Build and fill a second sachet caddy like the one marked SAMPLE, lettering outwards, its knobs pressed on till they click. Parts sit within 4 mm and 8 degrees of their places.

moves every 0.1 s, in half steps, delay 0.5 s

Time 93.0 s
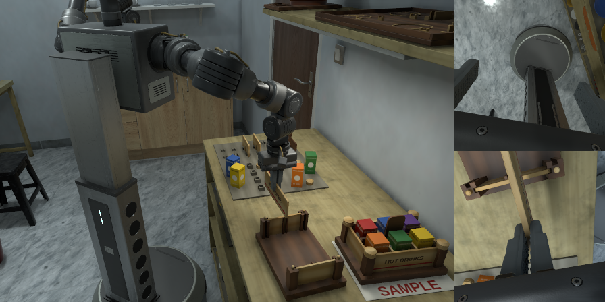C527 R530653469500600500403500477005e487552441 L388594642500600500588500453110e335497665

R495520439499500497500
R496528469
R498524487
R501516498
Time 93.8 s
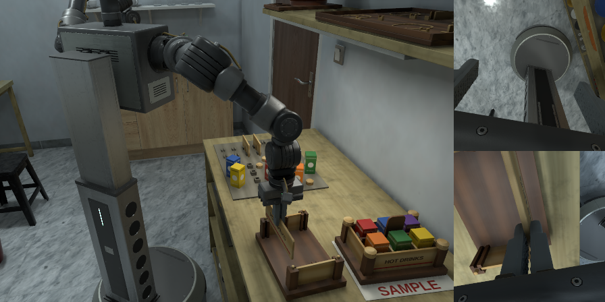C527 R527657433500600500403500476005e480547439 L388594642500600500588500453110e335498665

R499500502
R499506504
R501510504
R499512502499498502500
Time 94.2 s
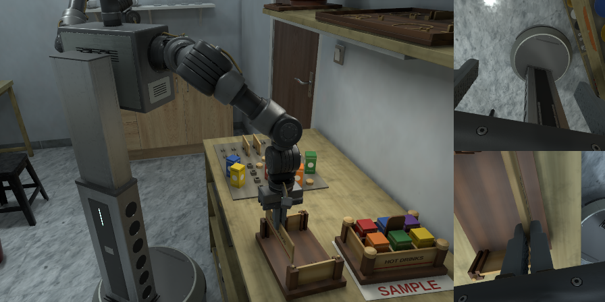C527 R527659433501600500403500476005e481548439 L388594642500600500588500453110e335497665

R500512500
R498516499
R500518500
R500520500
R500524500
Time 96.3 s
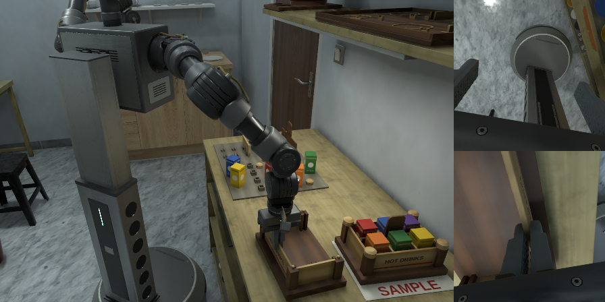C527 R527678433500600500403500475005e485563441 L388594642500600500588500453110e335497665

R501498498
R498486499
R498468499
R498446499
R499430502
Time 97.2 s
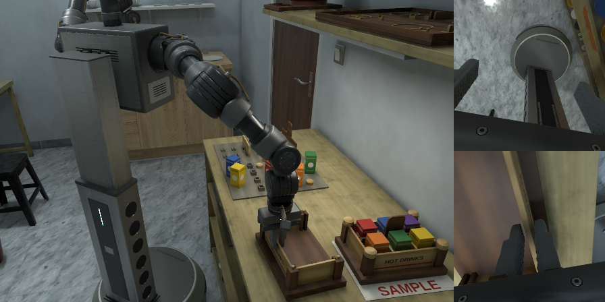C527 R527676433500600500403500475014e485561440 L388594642500600500588500453110e335497665

R517500599502454501500
R518504614500448500500
R518504620500446500500
R517504622500444500500
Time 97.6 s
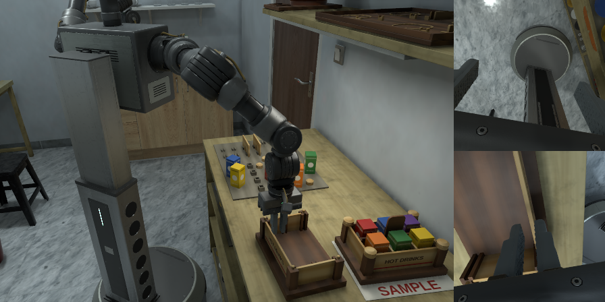C527 R527663435500600499404500473018e483550440 L388594642500600500588500453110e335497665

R517506622500444500500e566510529
R518504620502444501500e571516535
R519504623502444501500e575520540
R520504621500444500500
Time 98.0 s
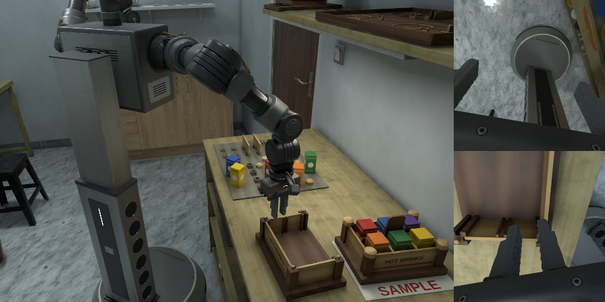C527 R530662452500600500415500447020e488548442 L388594642500600500588500453110e335497665

R519506623501444498500
R517506622500444500500
R517504622502442501500
R517504622500442500500e582532576
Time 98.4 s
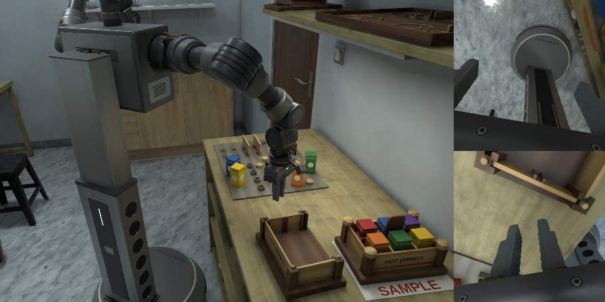C527 R533663478500600500444500417020e504550450 L388594642500600500588500453110e335497665

R518504620500444500500
R519504623500446500500
R520506621500446500500
R517504622500444500500
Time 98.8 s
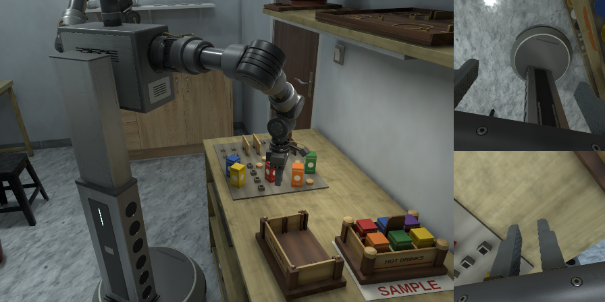C527 R537664499500600500474500403020e517552458 L388594642500600500588500453110e335497665

R517504622500442500500
R517504622500444500500
R518504620500444500500
R519504623502444501500
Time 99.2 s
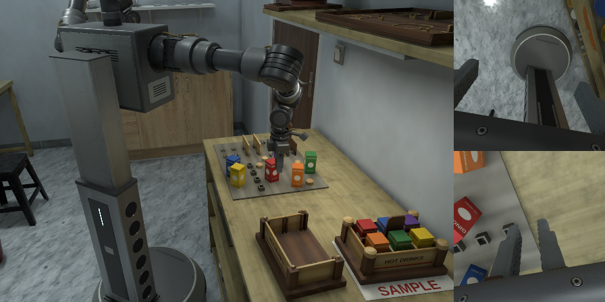C527 R540664523500600500512500401020e532558475 L388594642500600500588500453110e335497665

R518504620502444501500e528512615
R518504620501444498500
R519504623501444498500
R517504622501444498500
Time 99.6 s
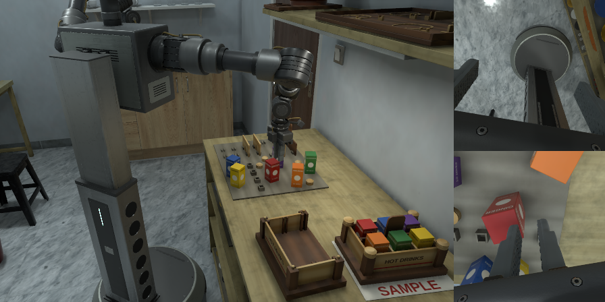C527 R543665546500600500548500412020e543563495 L388594642500600500588500453110e335497665

R517504622500444500500
R517504622500444500500
R517504622500444500500
R518504620501444498500
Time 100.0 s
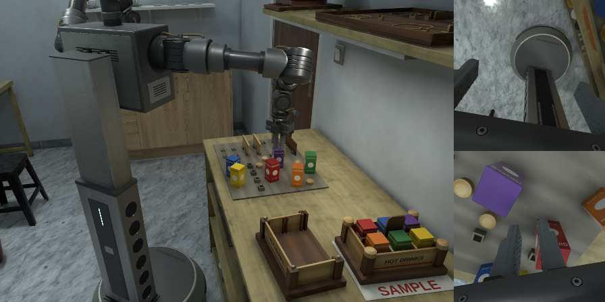C527 R547666570500600500577500436020e549566518 L388594642500600500588500453110e335497665

R518504616501446498500
R518506610503450499500e464498617
R515514587503460499500e464504593
R510522563501470498500
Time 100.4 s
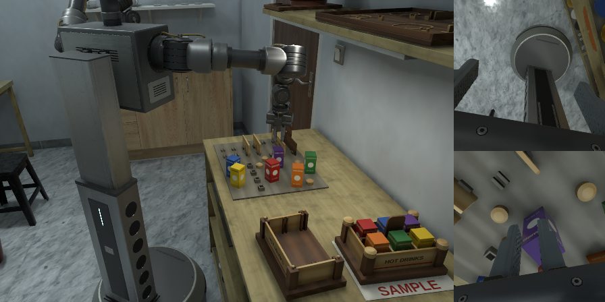C527 R550667593499600500595501470020e549568541 L388594642500600500588500453110e335497665

R504528531501484498500
R502526511
R502518501
hold
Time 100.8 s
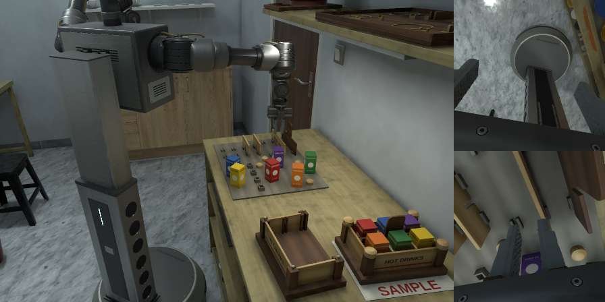C527 R553669616499600500600501505020e543569564 L388594642500600500588500453110e335497665

R498502499500500500500
R498500499
hold
R501508498
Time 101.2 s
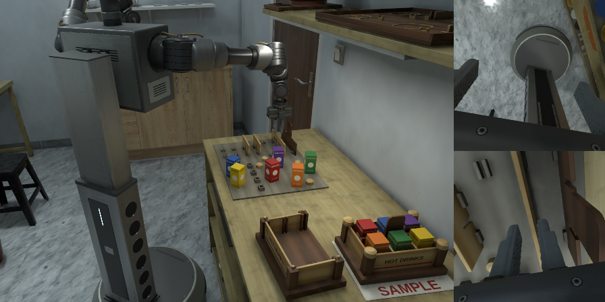C527 R554673625500600500598500519020e538572574 L388594643500600500588500453110e335497665

R504522495
R504532495
R503530497
R500520500500500500480
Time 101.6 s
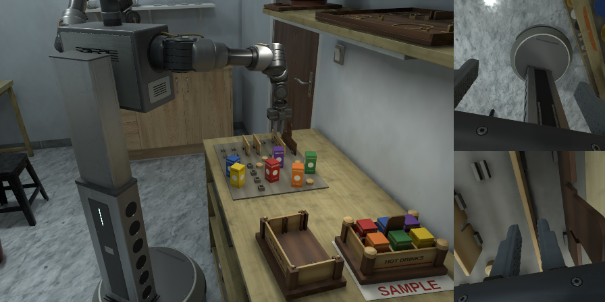C527 R554674625500600500598500519020e537573575 L388594642500600500588500453110e335497665

hold
hold
hold
R500500500
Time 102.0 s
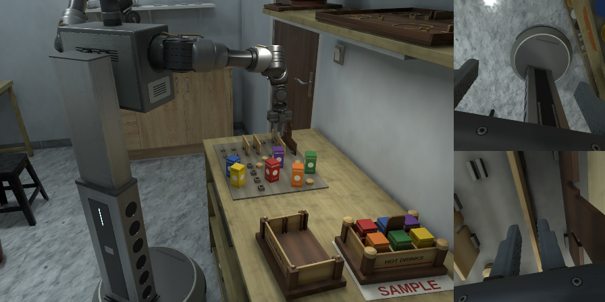C527 R555678624500600500598500519020e537575575 L388594642500600500588500453110e335497665

hold
R500492500
R500478500
R500458500
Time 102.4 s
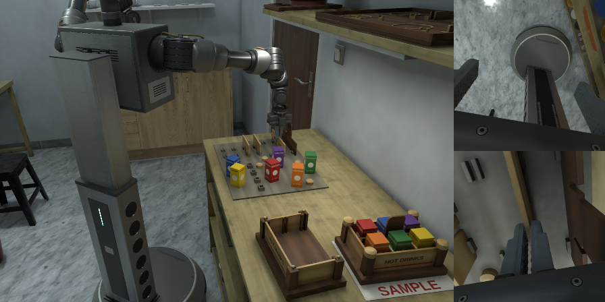C527 R555680624500600500598500519005e536577576 L388594642500600500588500453110e335497665

R499438497
R499420485500506500500
R500410464500518500500
R500412443500528500500
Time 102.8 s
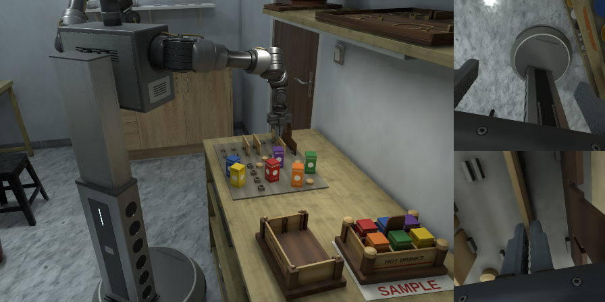C527 R555680624500600500598500519005e536577576 L388594642500600500588500453110e335497665

R501420429499534502500
R502442414499540502500
R503466399499548502500
R501486386499554502500
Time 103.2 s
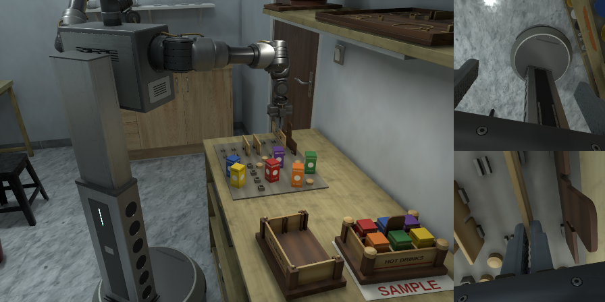C527 R555667622500600500599499516005e539570572 L388594643500600500588500453110e335497665

R501496380499558502500
R501500378500558500500
R500500375500560500500
R500498375499560502500
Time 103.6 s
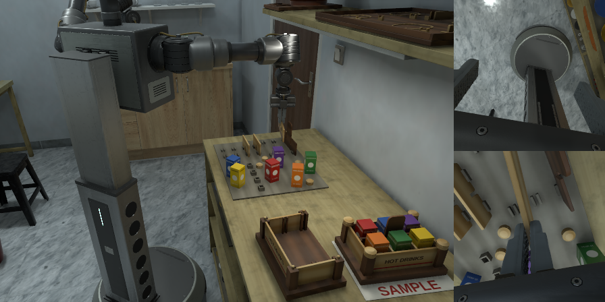C527 R555653608500600501600500493005e546561555 L388594642500600500588500453110e335497665

R501498378499558502500
R502498376497558501500
R502498376498560499500
R501498378500560500500
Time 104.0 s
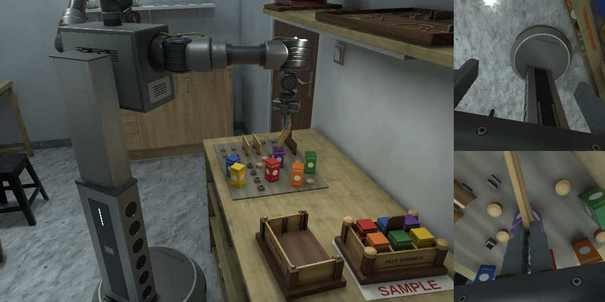C527 R556653585500600501590500456005e550561532 L388594642500600500588500453110e335497665

R501500378500558500500
R500500377499558502500
R500498375499560502500e446500399 Le500500500
R500498377500560500500
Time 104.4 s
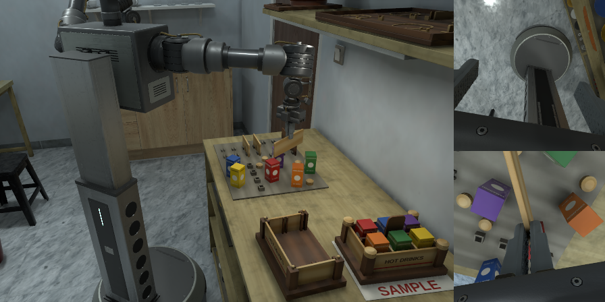C527 R556652561500600500565500424005e547561509 L388594642500600500588500453110e335497665

R501500378500560500500
R501500378498558499500e440482421
R501498378498558499500e438484433
R501496378498558499500
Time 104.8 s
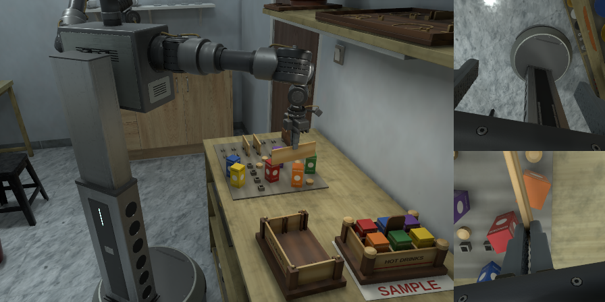C527 R557652538500600500531500405005e540560488 L388594642500600500588500453110e335497665

R501498378500558500500
R501498378500558500500
R502498376500560500500e442498453
R501498378498558499500e448502461
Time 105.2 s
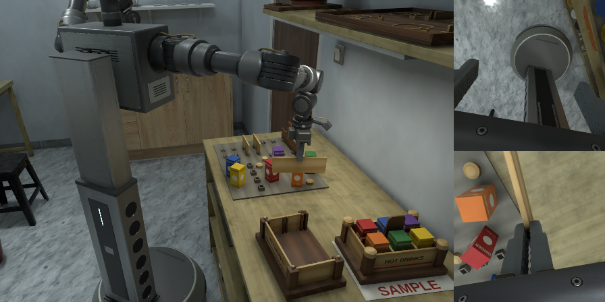C527 R558652514500600500491500400005e528559470 L388594642500600500588500453110e335498665

R501498378498558499500
R501498378498558499500
R501498380500560500500
R503498380500558500500
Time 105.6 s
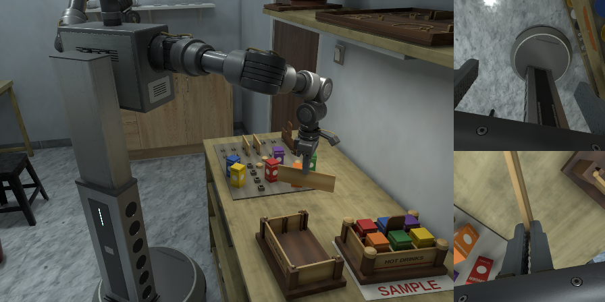C527 R558652490500600500453500412005e516557458 L388594642500600500588500453110e335497665

R501498384500556500500e485510489
R502506401498548499500
R500518426498536499500
R501524454498522499500
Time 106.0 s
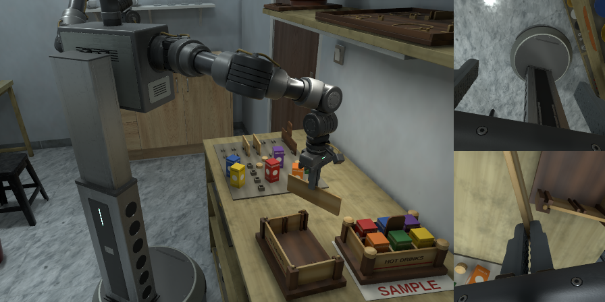C527 R559651466500600500422500437005e507556451 L388594642500600500588500453110e335497665

R501526479
R500520494
R500510500
hold
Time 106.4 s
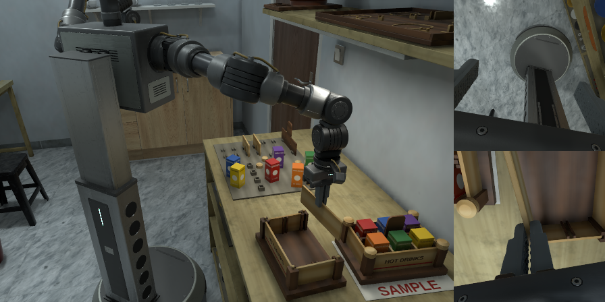C527 R559652445500600501405500468005e504558449 L388594642500600500588500453110e335497665

hold
hold
R497504503500502500500
R496508505
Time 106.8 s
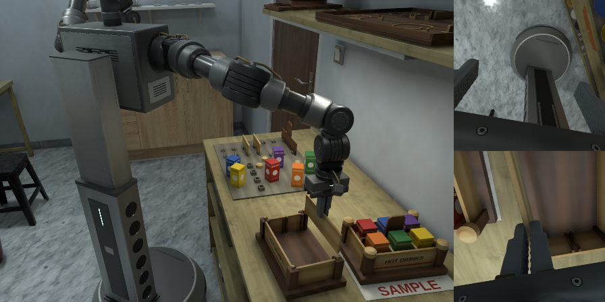C527 R559657441500600500403500475005e505561450 L388594642500600500588500453110e335497665

R497510503
R497512501
R500514500
R499518502
R500520500
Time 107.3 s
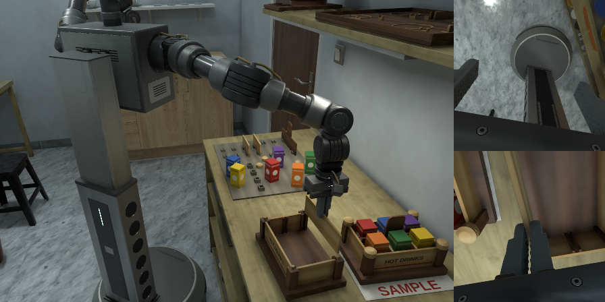C527 R559657441500600500403500475005e505561450 L388594642500600500588500453110e335497665

R500522500
R500524500
R500526500
R498532499
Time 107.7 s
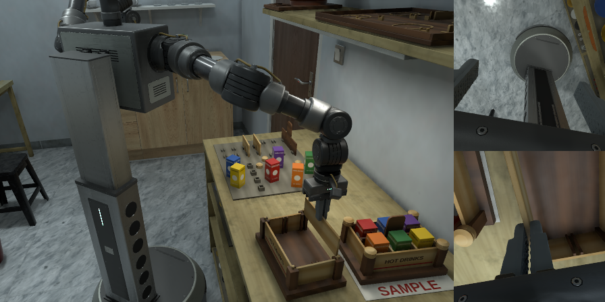C527 R559660441500600500403500476005e505563450 L388594642500600500588500453110e335497665

R500534500
R500540500
R500540500
R500536500
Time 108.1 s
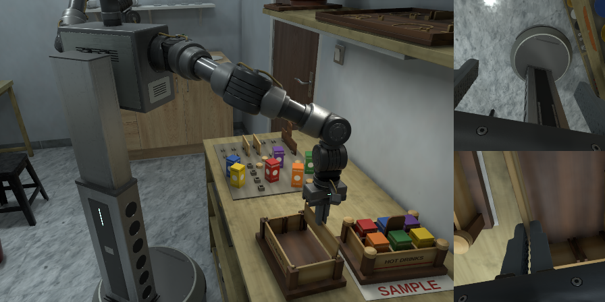C527 R559664441500600500403500476005e506566450 L388594642500600500588500453110e335497665

R500526500
R499514502
hold
hold
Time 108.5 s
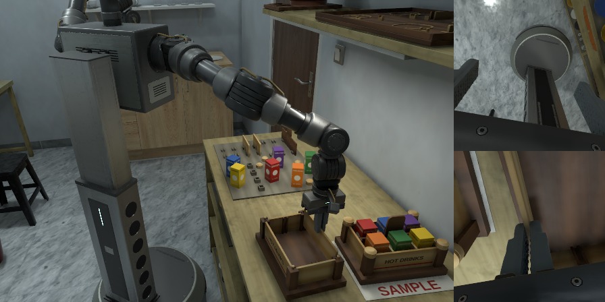C527 R559672441500600500403500476005e507570452 L388594642500600500588500453110e335497665

hold
R500502500500500500510
R500502500500500500509
hold
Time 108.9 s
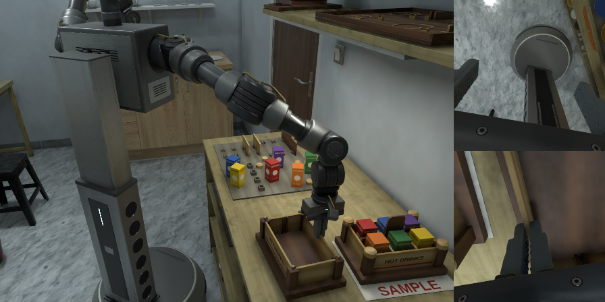C527 R559676441500600500403500475005e509574454 L388594642500600500588500453110e335497665

hold
R498498499
R498486499
R498472499
R500454500
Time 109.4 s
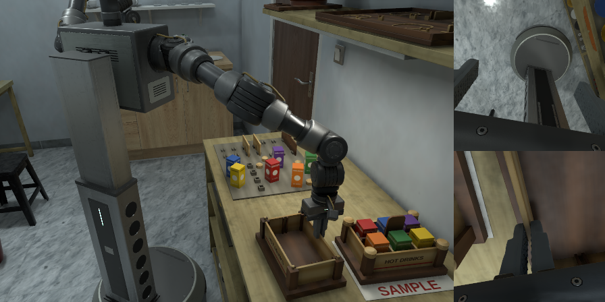C527 R559676442500600500403500476013e508574453 L388594642500600500588500453110e335497665

R501440504e488468485
R501442515
R502456532500500500508
R501476558
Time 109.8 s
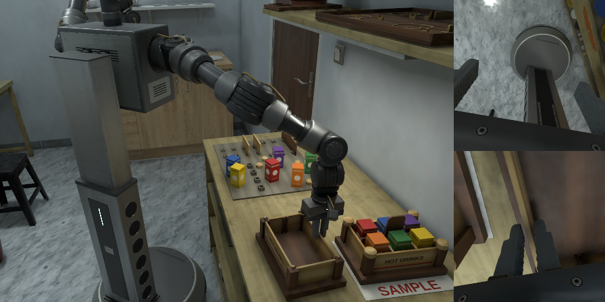C527 R559676441500600500403500476014e508573453 L388594642500600500588500453110e335497665

R504492582
R506500599
R508500606
R507500608502502501500
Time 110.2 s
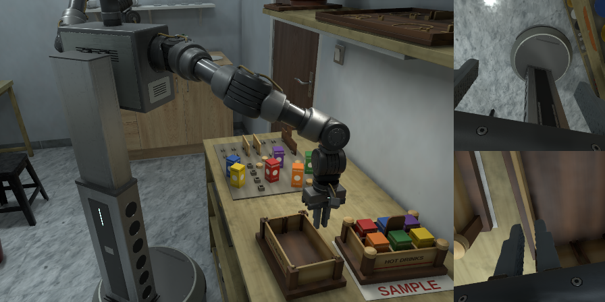C527 R559666442500600500403500476014e506567451 L388594642500600500588500453110e335497665

R504500605e529516520
R504500594e527516520
R503500577500500500500e529502520
R503500554e526488517
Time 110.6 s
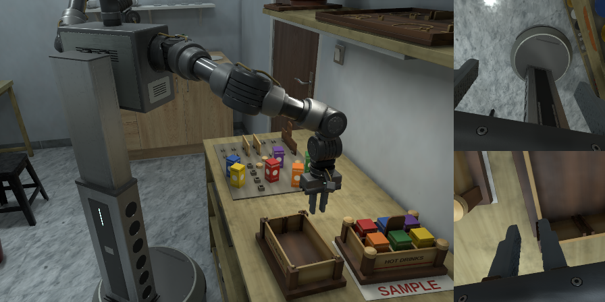C527 R560663456500600500403500476022e506566450 L388594642500600500588500453110e335497665

R502498530e519484513
R500500513e512490508
Re505496504
hold
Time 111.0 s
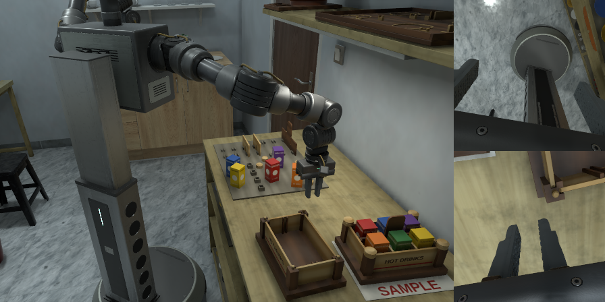C527 R561663476500600500403500477022e510568454 L388594642500600500588500453110e335497665

hold
hold
R500498500e500502500 L500502500e497504497
Re499506497 L500510500e496512499
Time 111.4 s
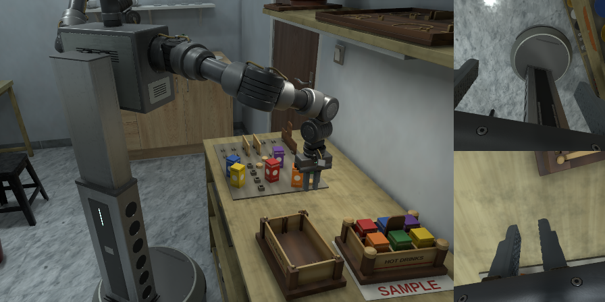C527 R561663484500600500403500477022e514566457 L388594642500600500588500453110e335497665

Re497514497 L500520500e498522499
R499498502e494520494 L500528500e498528499
Re494524494 L500534500e500534500
Re496524494 L500534500e498534499
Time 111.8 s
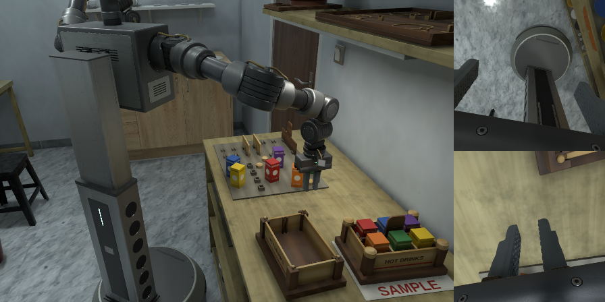C527 R561663484500600500403500477022e514566457 L388594642500600500588500452110e336497665

R499500497e497520497 L497528501e498528499
Re498514499 L497518501e498518499
L500508500
hold
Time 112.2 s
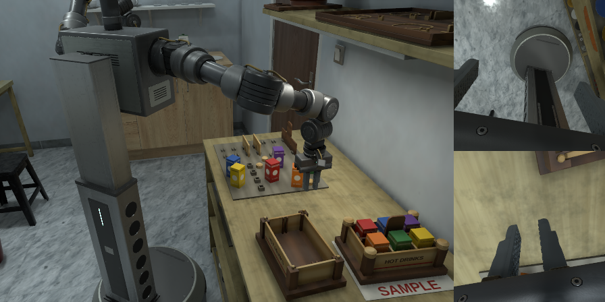C527 R561663484500600500403500477022e514568456 L388598642500600500588500453110e335501665

hold
hold
hold
R501498515e510488508
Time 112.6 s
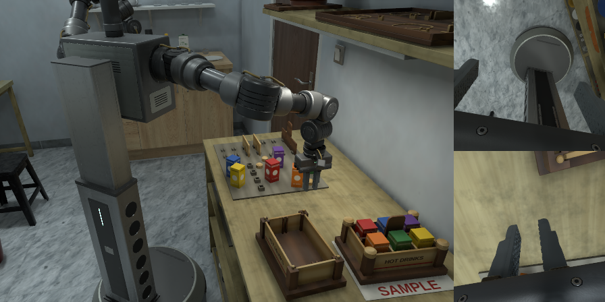C527 R561663484500600500403500477022e513572455 L388603642500600500588500453110e335506665

R502498532e522478516 Le498500499
R503496558e537470527 Le499502497
R505496580499502502500e544480538
R507490604e551492549 L499498502
R507490615
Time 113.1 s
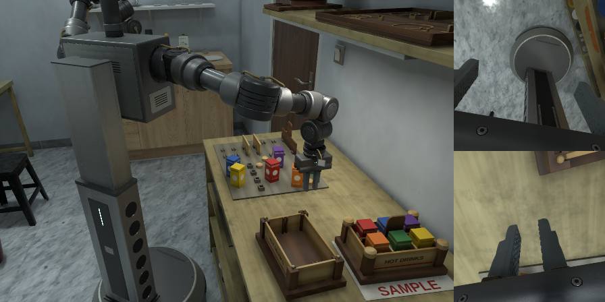C527 R561663484500600500403500477022e513572455 L388603642500600500588500453110e335507665

R506490618e559494562
R507490621
R505492620
R508490619500502500500
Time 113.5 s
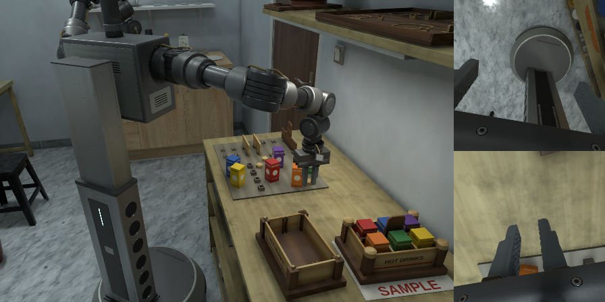C527 R562662494500600500403500477022e518568460 L388603642500600500588500453110e335507665

R506490618
R508490619
R505492620
R508492619
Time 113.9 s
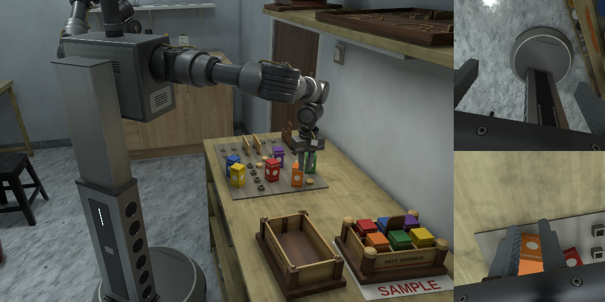C527 R563660516500600500403500477022e530567472 L388603642500600500588500453110e335507665

R506490618
R508490619501502498500e532498604
R506490618
R508490619500502500500
